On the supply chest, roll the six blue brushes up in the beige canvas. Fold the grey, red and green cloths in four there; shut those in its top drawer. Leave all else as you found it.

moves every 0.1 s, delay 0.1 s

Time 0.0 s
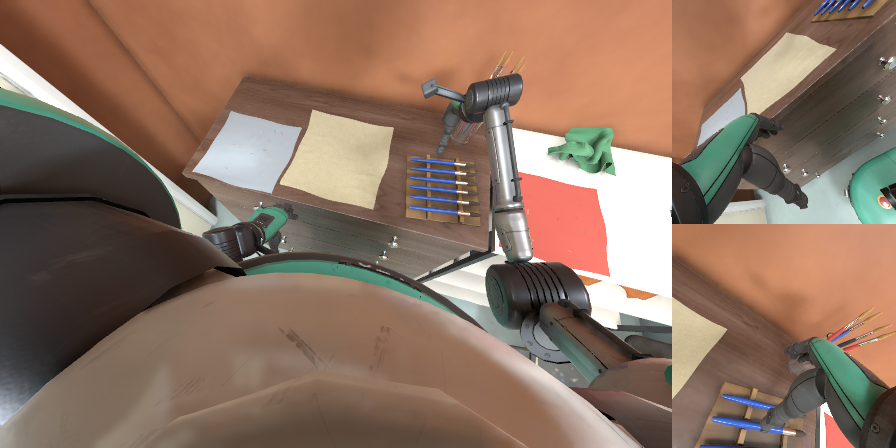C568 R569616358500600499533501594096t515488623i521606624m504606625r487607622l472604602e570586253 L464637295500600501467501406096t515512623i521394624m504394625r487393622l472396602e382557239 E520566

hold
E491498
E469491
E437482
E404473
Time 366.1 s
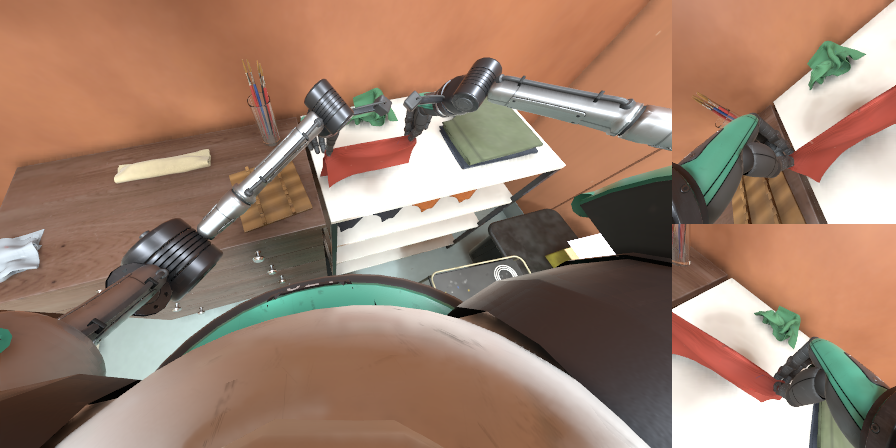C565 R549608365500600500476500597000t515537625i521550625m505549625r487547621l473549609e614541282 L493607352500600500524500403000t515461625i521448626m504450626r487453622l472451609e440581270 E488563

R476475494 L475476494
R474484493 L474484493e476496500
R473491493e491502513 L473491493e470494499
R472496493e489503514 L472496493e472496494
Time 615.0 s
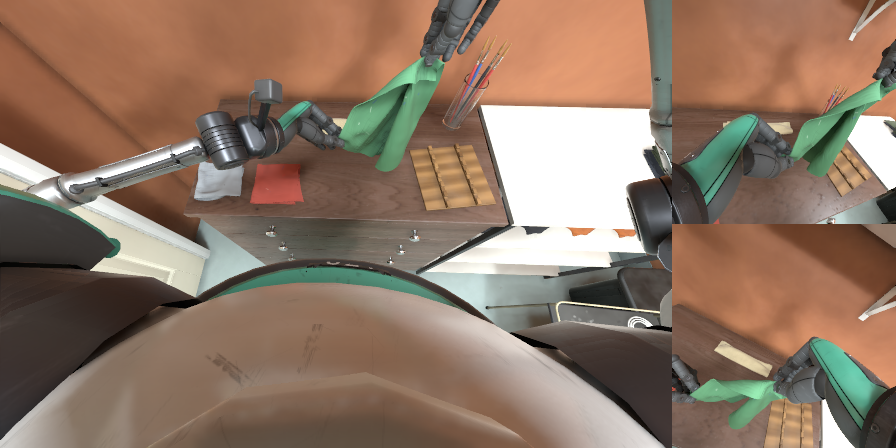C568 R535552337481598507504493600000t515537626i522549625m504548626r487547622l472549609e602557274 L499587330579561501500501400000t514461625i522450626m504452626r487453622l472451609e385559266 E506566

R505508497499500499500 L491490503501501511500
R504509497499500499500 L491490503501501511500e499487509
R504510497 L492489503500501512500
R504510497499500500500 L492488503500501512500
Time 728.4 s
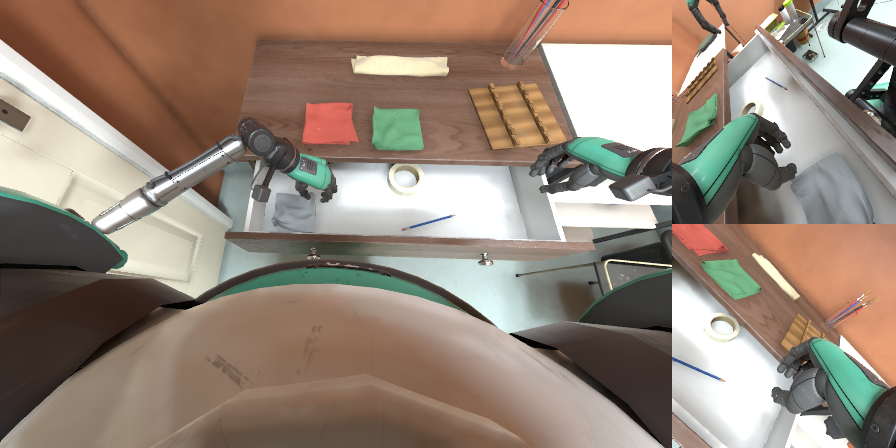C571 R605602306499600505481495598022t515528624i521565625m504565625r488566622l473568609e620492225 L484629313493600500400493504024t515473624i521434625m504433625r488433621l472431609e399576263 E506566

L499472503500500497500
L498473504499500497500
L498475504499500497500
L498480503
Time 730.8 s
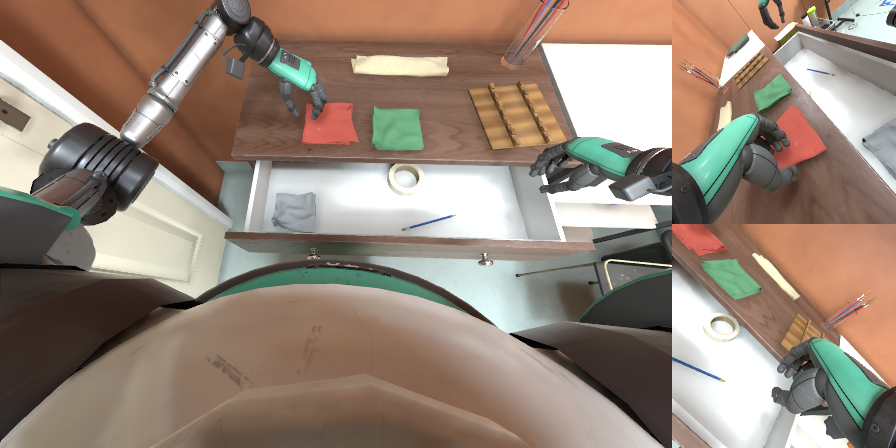C571 R605602306499600505481495598022t515528624i521565625m504565625r488566622l473568609e620492225 L478608360501600499400501504030t515476624i521431625m504430625r488430621l472429609e417567290 E506566

hold
L500499500
hold
L500500500
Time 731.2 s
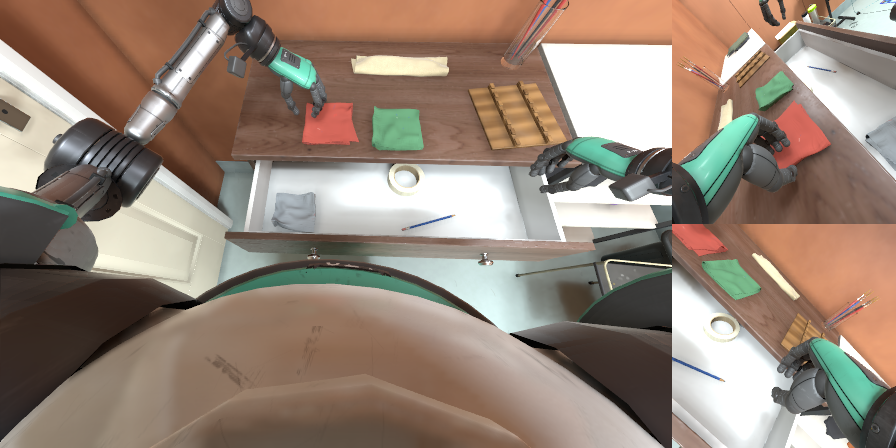C571 R605602306499600505481495598022t515528624i521565625m504565625r488566622l473568609e620492225 L478609362500600500400500504030t515476624i521431625m504430625r488430621l472429609e419566291 E506566

L500504500
L500508500501499501500
L500510500
L500510500
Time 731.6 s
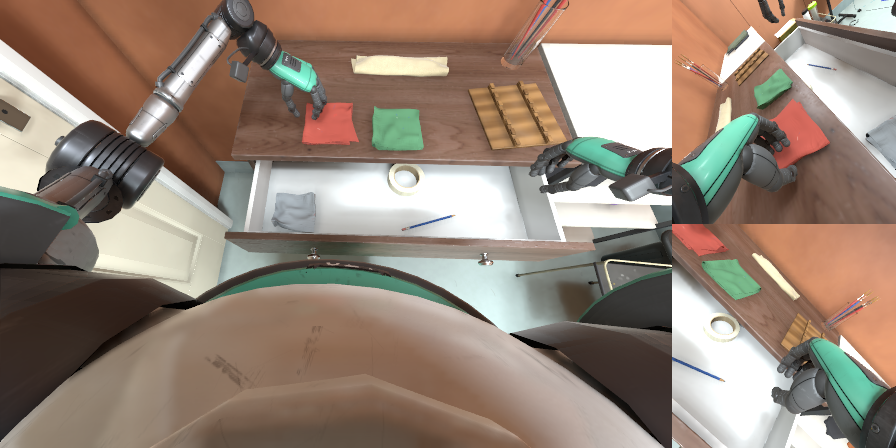C571 R605602306499600505481495598022t515528624i521565625m504565625r488566622l473568609e620492225 L478611362500600500400500503030t515476624i521431625m504430625r488430621l472429609e419567291 E506566

L501511499
L501510499
L500506500
hold
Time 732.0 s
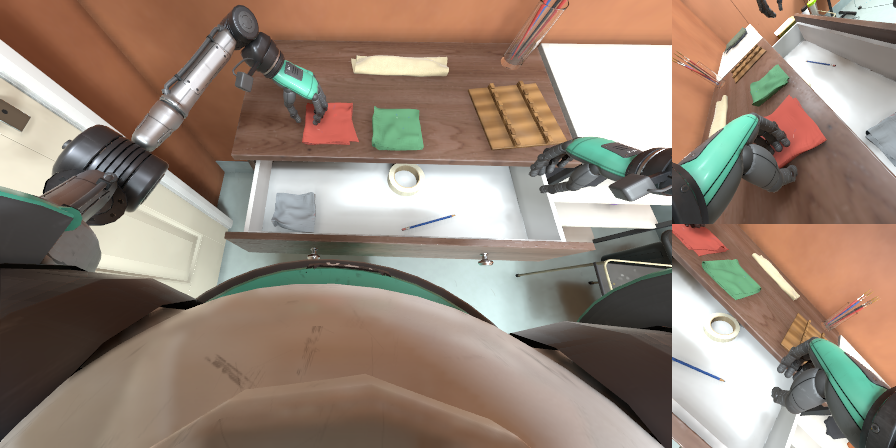C571 R605602306499600505481495598022t515528624i521565625m504565625r488566622l473568609e620492225 L478615362499600500400499503030t515476624i521431625m504430625r488430621l472429609e420568290 E506566

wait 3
L500500500
L500501500
L500502500
L500503499
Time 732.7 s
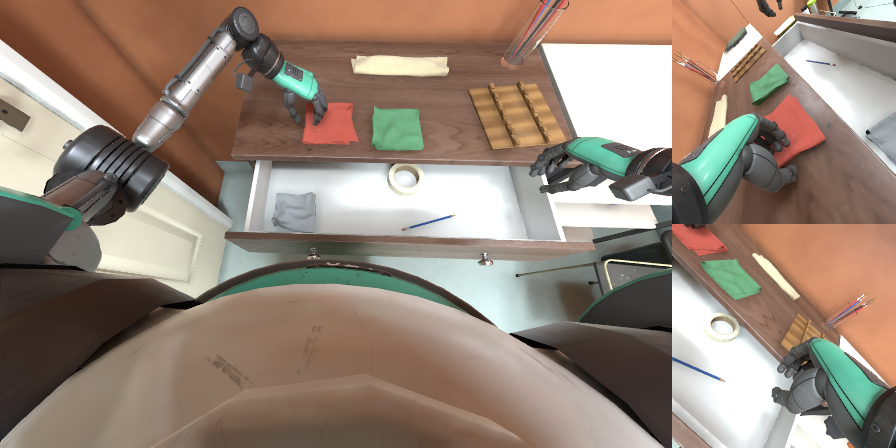C571 R605602306499600505481495598022t515528624i521565625m504565625r488566622l473568609e620492225 L478616362499600500400499503030t515476624i521431625m504430625r488430621l472429609e420568290 E506566

L500503499
L500503500
hold
hold
Lt500498501i500501501m500502501r500502500l500503500
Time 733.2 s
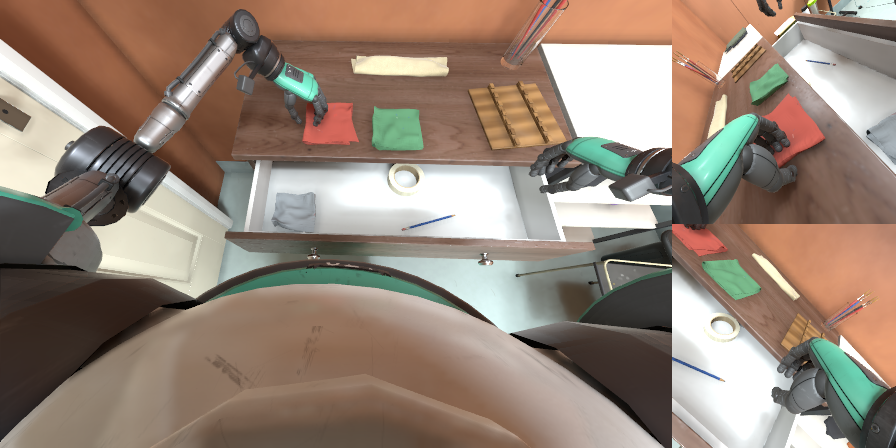C571 R605602306499600505481495598022t515528624i521565625m504565625r488566622l473568609e620492226 L478616362500600501400500503029t515476624i521432625m504431625r488430621l472429609e420568290 E506566

Lt500495500i500503500m500504500r500504500l500505500
Lt500495500i500504500m500504500r500504500l500505500
Lt500494500i500505500m500505500r500504500l500505500
Lm500505500r500504500l500505500
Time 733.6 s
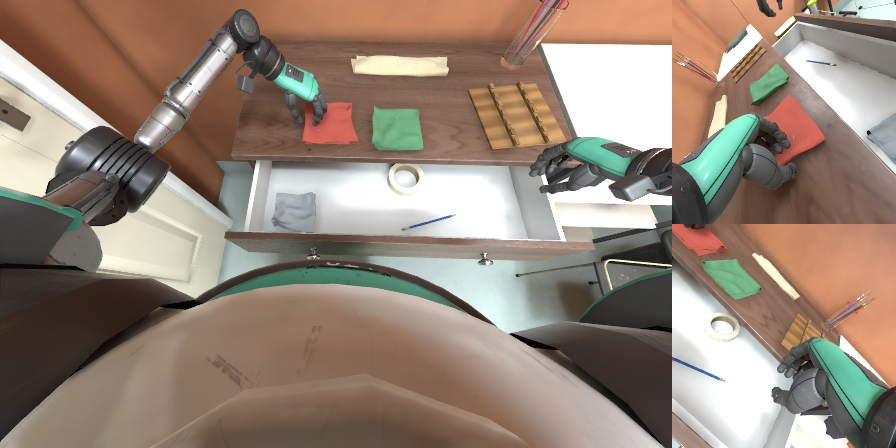C571 R605602306499600505481495598022t515528624i521565625m504565625r488566622l473568609e620492226 L478616362500600501400500503022t515471624i521435625m504435625r488434621l472433609e420568290 E506566

Lt500496500i500504500m500505500r500504500l500505500
Lt500495500i500505500m500505500r500504500l500505500
Lt500495500m500505500r500504500l500506500
Lt500495500i500505500m500505500r500504500l500506500
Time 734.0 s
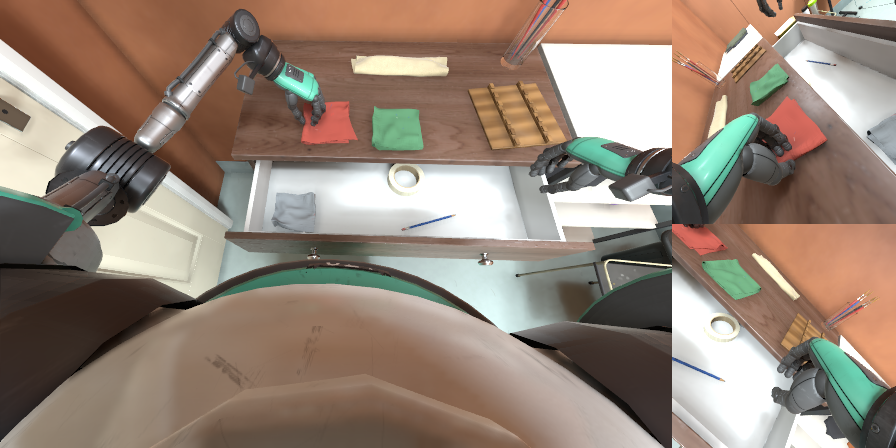C571 R605602306499600505481495598022t515528624i521565625m504565625r488566622l473568609e620492226 L478616362500600501400500503012t515466625i521439625m504440625r488439621l472440609e420568290 E506566

Lt500494500i500505500m500505500r500504500l501506500
Lt499493499i500506500m500506500r500504500l501506500
L498503500t499491499i500506500m500506500r500504500l500506500
Lt499495498i500507499m500501499r500505500
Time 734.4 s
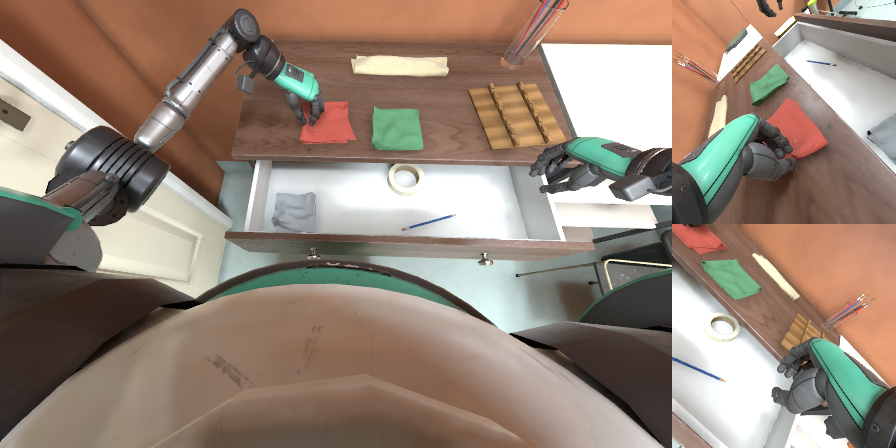C571 R605602306499600505481495598022t515528624i521565625m504565625r488566622l473568609e620492226 L478616362500600501400500503005t516464626i521444626m504444626r488444621l473448610e420568291 E506566

L498503500t499496499i500507499r500505500
Lr500505500
Lt499490497i499504498m501504499r500505500
Lt500485496i499505498m501505499
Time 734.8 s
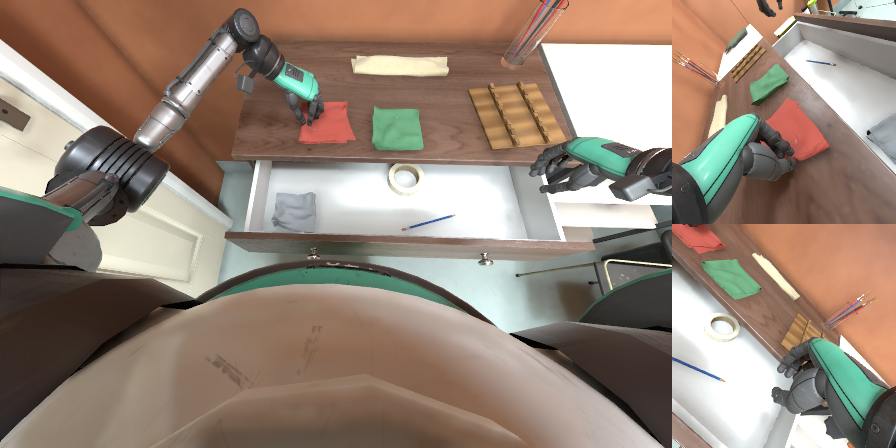C571 R605602306499600505481495598022t515528624i521565625m504565625r488566622l473568609e620492226 L478616362500600501400500503004t516465626i522448626m504444625r488450622l472451609e420568290 E506566

Lt500483495i499505498m500505499
Lt500483495i499505498m500504499
Lt500482495i499506498m500504499
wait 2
Lm500504498
Li500507497
hold
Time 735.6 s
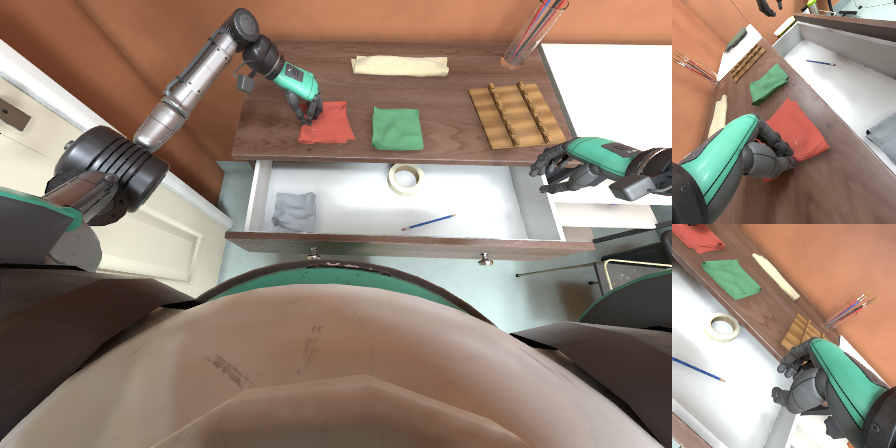C571 R605602306499600505481495598022t515528624i521565625m504565625r488566622l473568609e620492226 L478616362500600501400500503000t516463626i521449626m504448625r488453622l472451609e420568290 E506566

L499502500
hold
hold
hold
L500503500
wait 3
L499498499
L500494499
L500491500
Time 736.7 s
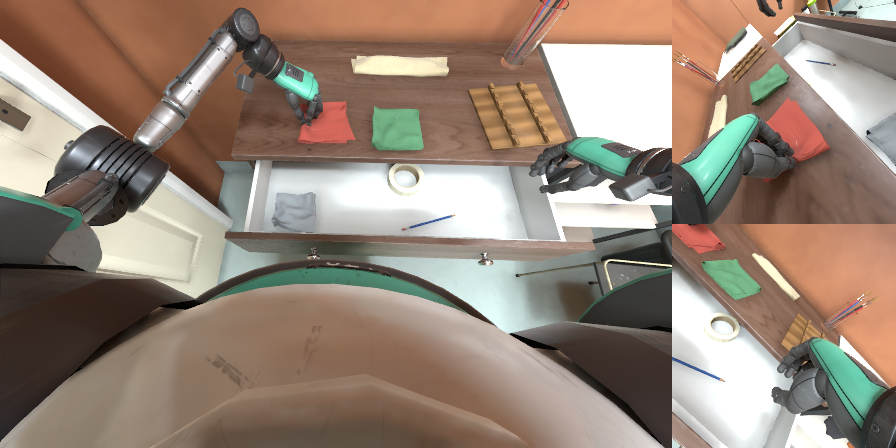C571 R605602306499600505481495598022t515528624i521565625m504565625r488566622l473568609e620492226 L478616362500600501400499503000t516463626i521449626m504448625r488453622l472451609e420568290 E506566

L500488501
L501488500499501500500
L501490500
L500494500
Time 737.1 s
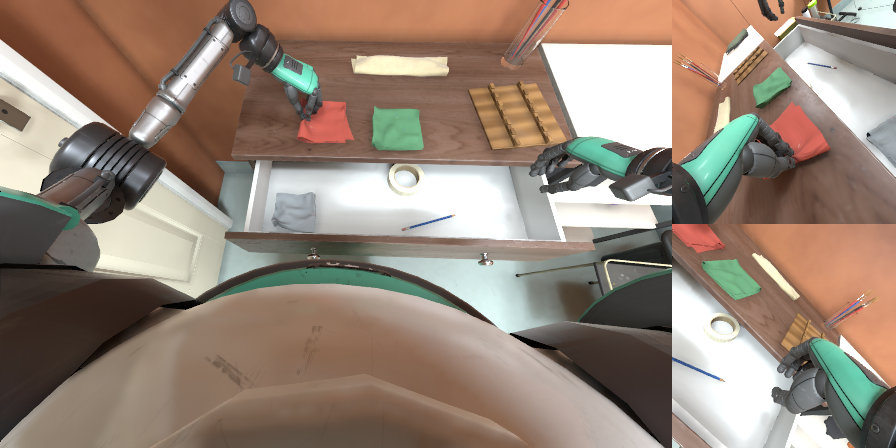C571 R605602306499600505481495598022t515528624i521565625m504565625r488566622l473568609e620492225 L478611362499600500400499504000t516463626i521449626m504448625r488453622l472451609e420567291 E506566

hold
hold
hold
L501495500
L503490500
